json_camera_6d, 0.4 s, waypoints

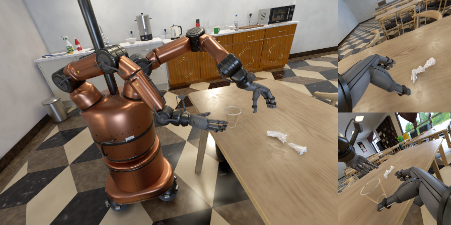R 196 24 652, 89 -10 45, 45 41 -79, 81, tips 13 -10 103, 18 89 104, 3 90 105, -11 90 102. L 372 -18 614, 21 98 3, -95 21 -23, 75, tips 13 5 104, 18 -84 105, 3 -83 105, -11 -84 102. Camera 1205, -13 -85 -51
{"right": {"position": [0.196, 0.024, 0.652], "rotation": [0.104, -0.906, -0.411, 0.450, 0.411, -0.793], "gripper": 0.081, "thumb": [0.013, -0.010, 0.103], "index": [0.018, 0.089, 0.104], "middle": [0.003, 0.090, 0.105], "ring": [-0.011, 0.090, 0.102]}, "left": {"position": [0.372, -0.018, 0.614], "rotation": [0.229, -0.015, -0.973, -0.950, 0.214, -0.227], "gripper": 0.075, "thumb": [0.013, 0.005, 0.104], "index": [0.018, -0.084, 0.105], "middle": [0.003, -0.083, 0.105], "ring": [-0.011, -0.084, 0.102]}}

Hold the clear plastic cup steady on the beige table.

{"right": {"position": [0.196, 0.024, 0.652], "rotation": [0.104, -0.906, -0.411, 0.451, 0.411, -0.792], "gripper": 0.081, "thumb": [0.013, -0.010, 0.103], "index": [0.018, 0.089, 0.104], "middle": [0.003, 0.090, 0.105], "ring": [-0.011, 0.090, 0.102]}, "left": {"position": [0.390, 0.018, 0.596], "rotation": [0.385, 0.086, -0.919, -0.880, 0.336, -0.337], "gripper": 0.076, "thumb": [0.013, 0.006, 0.104], "index": [0.018, -0.084, 0.105], "middle": [0.003, -0.083, 0.105], "ring": [-0.011, -0.084, 0.102]}}
